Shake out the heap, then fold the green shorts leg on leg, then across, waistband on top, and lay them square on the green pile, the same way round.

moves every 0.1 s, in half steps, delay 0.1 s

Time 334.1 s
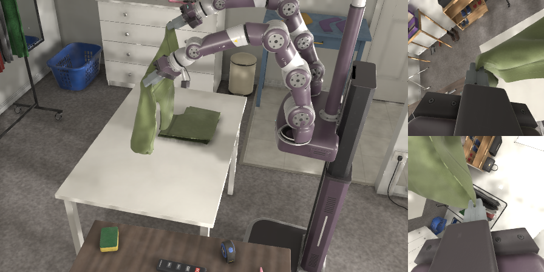C536 R467656652415552501455428447003e586630659 L452685582425566505554556563004e563629575

R497480488533488505500 L515556522512494492500
R497480486533488505500 L516558524512494492500
R496484485533488505500 L518558529512494492500
R494486482531490504500 L520556535512494492500
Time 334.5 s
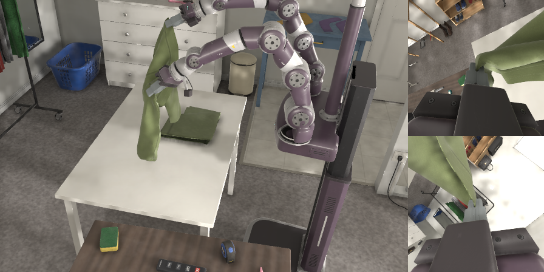C536 R466653649413548506463442428003e585631657 L454697586428569507553547570004e561630576

R495488481531492504500 L521556537512496492500
R495488481531494504500 L520556539511496494500
R494488478529494504500 L522556540511496494500
R494490478527494503500 L524554541512496492500
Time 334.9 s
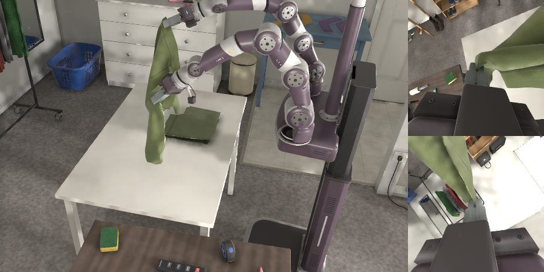C536 R464651645411544511469459414003e584632654 L458710594431572511552539576004e558633578

R494490478527494503500 L526552541512494492529
R494490473523496501500 L534550538516492494500
R494492473517498501500 L539542532517492496539
R497494481e490510487 L537526520514492502500e523524501
